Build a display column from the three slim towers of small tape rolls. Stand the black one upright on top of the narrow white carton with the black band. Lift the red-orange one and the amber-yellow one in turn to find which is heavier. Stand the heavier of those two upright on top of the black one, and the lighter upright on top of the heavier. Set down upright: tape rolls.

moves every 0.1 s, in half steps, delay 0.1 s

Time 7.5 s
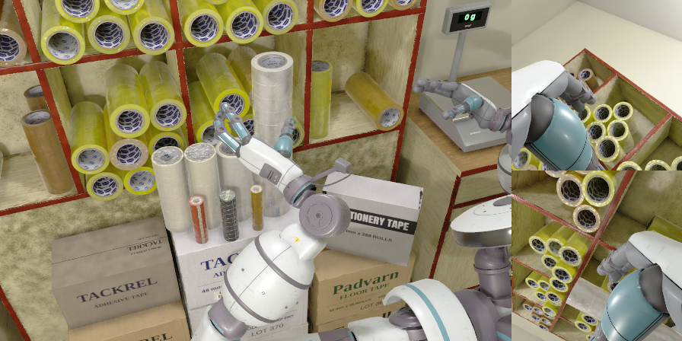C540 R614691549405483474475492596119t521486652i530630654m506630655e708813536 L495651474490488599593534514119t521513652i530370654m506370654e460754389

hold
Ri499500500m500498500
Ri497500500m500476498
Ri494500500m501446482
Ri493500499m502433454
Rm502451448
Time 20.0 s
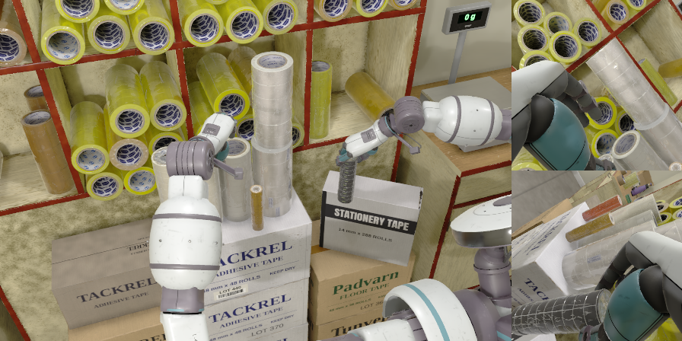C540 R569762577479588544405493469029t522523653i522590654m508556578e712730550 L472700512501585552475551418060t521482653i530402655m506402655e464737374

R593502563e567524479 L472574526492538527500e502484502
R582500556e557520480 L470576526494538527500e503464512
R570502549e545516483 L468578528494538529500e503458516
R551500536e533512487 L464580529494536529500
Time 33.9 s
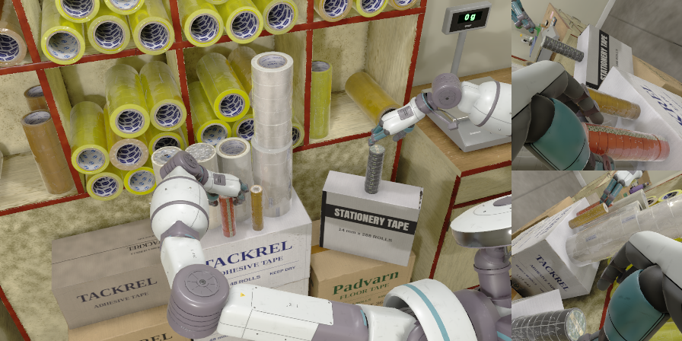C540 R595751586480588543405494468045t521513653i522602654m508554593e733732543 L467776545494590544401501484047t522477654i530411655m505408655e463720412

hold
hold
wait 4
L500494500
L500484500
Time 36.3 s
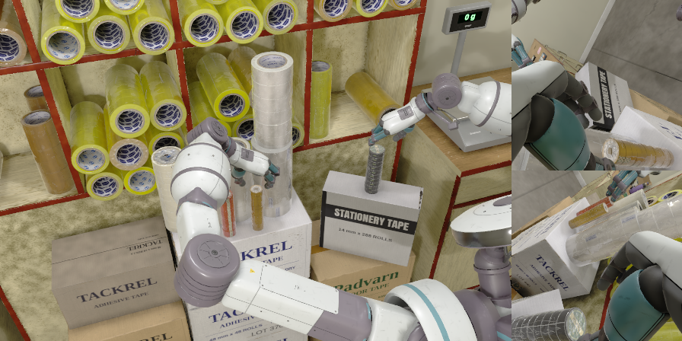C540 R595751586480588543405494468045t521513653i522602654m508554593e733732543 L490759546502593537400500506056t522480654i530404655m505404655e468708421

hold
hold
hold
L501510514498502500500e499508516
L502522526e498516530
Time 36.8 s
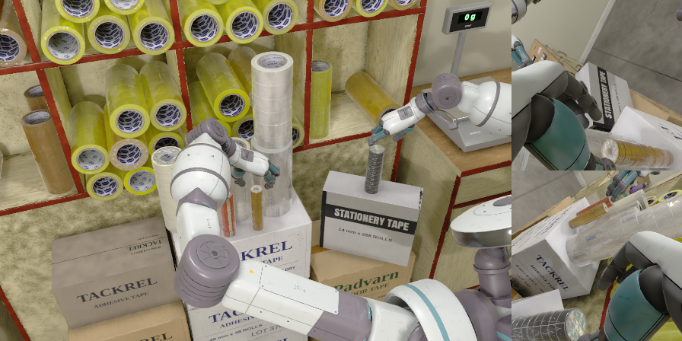C540 R595751586480588543405494468045t521513653i522602654m508554593e733732543 L489759546502593537400500505056t522480654i530404655m505404655e468708421

L502536530e498518530
L502540524
L501540514
L502538506
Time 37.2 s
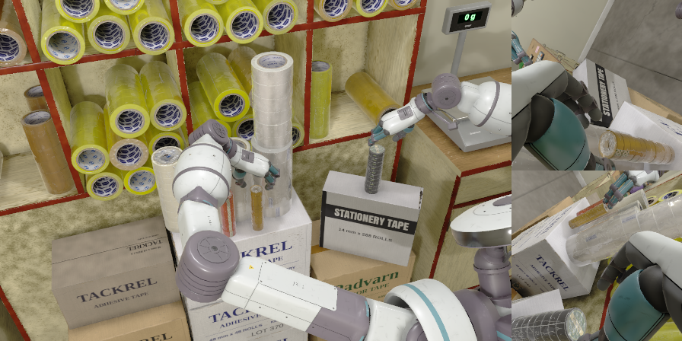C540 R595751587480588543405494468045t521513653i522602654m508554593e733732543 L490765551502593536400500506056t522480654i530404655m505404655e467711427

L500538500
L500536500
L500534500
L500528500500500498500
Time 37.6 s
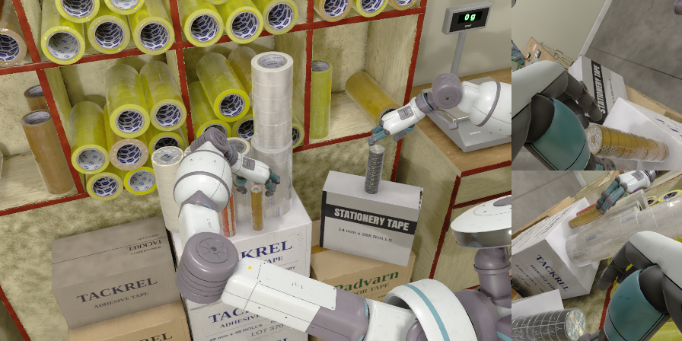C540 R595751586480588543405494468045t521513653i522602654m508554593e733732543 L490773552502593536400500506056t522480654i530404655m505404655e467713428

L500516500
hold
hold
Lt500498500i500502500m500502500
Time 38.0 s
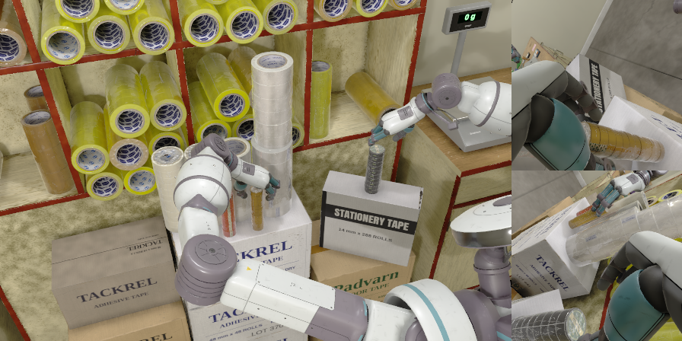C540 R595751586480588543405494468045t521513653i522602654m508554593e733732543 L490777552503593536400500506056t522480654i530404655m505404655e466715428

Lt500495500i500505500m500506500
Li500505500
Lt500495500i500505500m500506500
Lt500495500i500505500m500506500
Lt500495500i500505500m500506500
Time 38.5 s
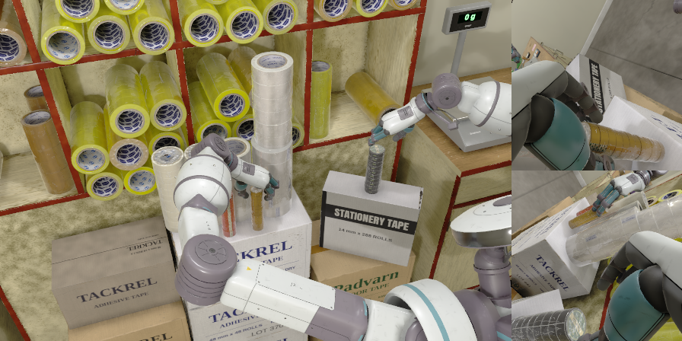C540 R595751586480588543405494468045t521513653i522602654m508554593e733732543 L490777552503593536400500506045t522476654i530409655m505411655e466715428

Lt500495500i500505500m500506500
Lt500494500i500505500m500506500
Lt499499499i500505500m500501499
Lt500495499i500502500m500502499
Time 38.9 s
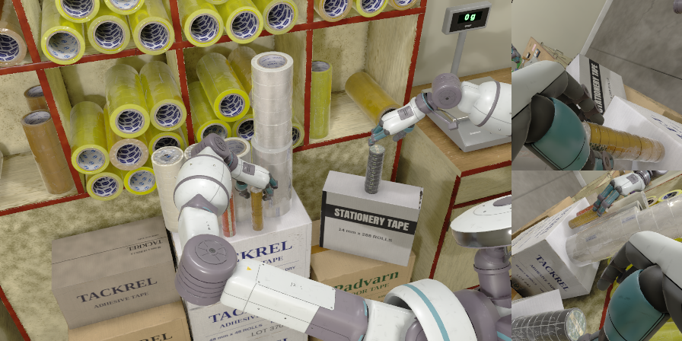C540 R595751586480588543405494468045t521513653i522602654m508554593e733732543 L490777552503593536400500506036t522472654i530414655m505417655e466715428

Lt500491498i500503499
Lt501487498i500504499m501503499
L500498500m501504499
L500492500i500506499m501505499
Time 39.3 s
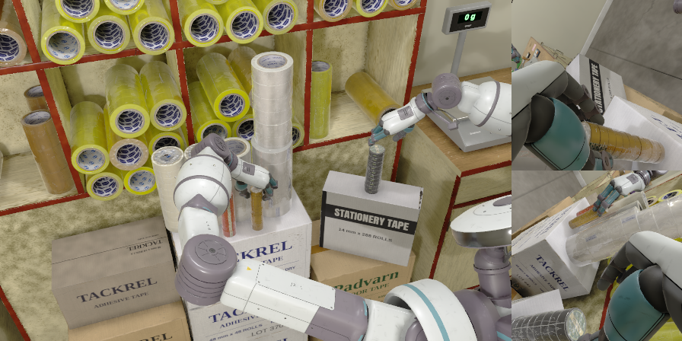C540 R595751586480588543405494468045t521513653i522602654m508554593e733732543 L490777552503593536400500506034t522471654i530415655m505416655e466715428

L500484500i500507498
L500466500
L502452498
L502444498
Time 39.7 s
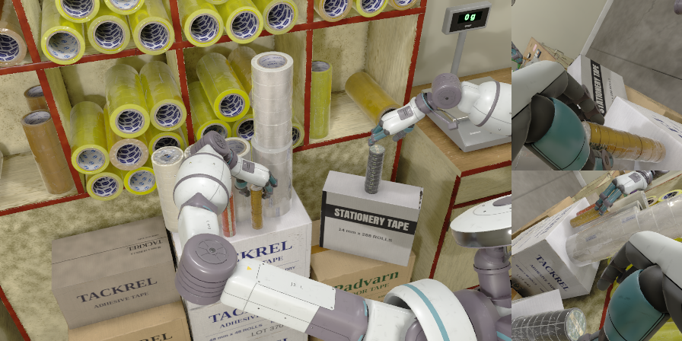C540 R595751587480588543405494468045t521513653i522602654m508554593e733732543 L490773552503593536400501506034t522470654i530415655m506417655e466714428

L500446500
L500460500
L500474502
L500488500
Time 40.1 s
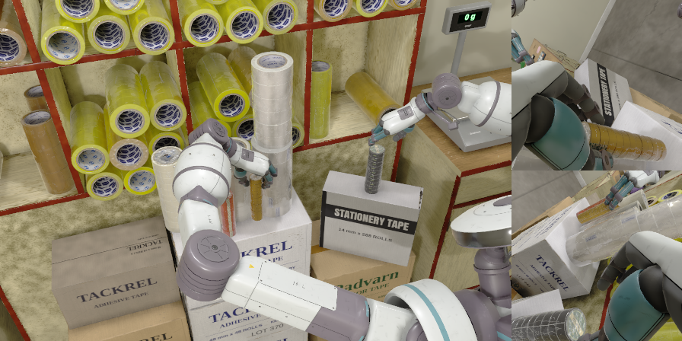C540 R595751586480588543405494468045t521513653i522602654m508554593e733732543 L490763552503593536400500506034t522470654i530415655m506417655e467711428

hold
hold
hold
hold
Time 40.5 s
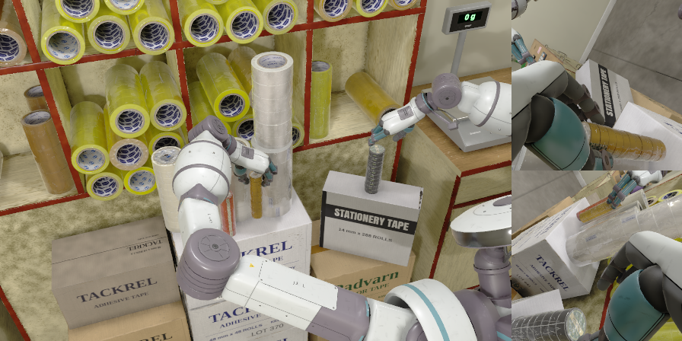C540 R595751586480588543405494468045t521513653i522602654m508554593e733732543 L490762552503593536400500506034t522470654i530415654m506417655e468710428

hold
hold
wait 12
L500510500
L500524500
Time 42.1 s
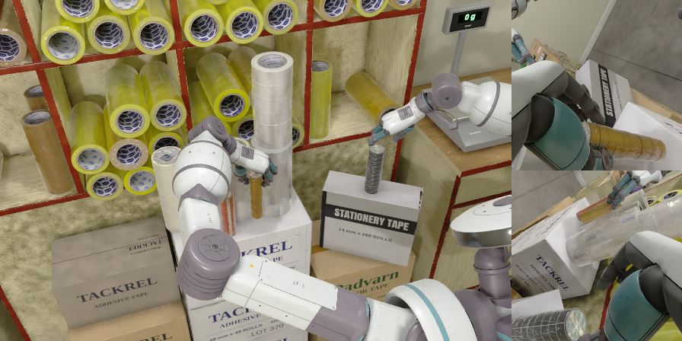C540 R595751586480588543405494468045t521513653i522602654m508554593e733732543 L490762552503593536400500506034t522470654i530415654m506417655e468710428

L500538500
L500546500e496510498
L500546500e496510500
L500540500t502489498i499506499m500505498e496512500
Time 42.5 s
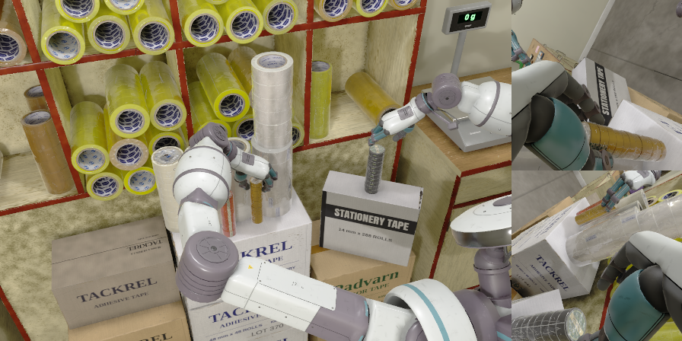C540 R595751586480588543405494468045t521513653i522602654m508554593e733732543 L490769552503593536400500506034t522470654i530415654m506417655e467712428

L500532500e496512502
L500522500e498506500
L500512500
L500506498t500492498i500505499m500503499
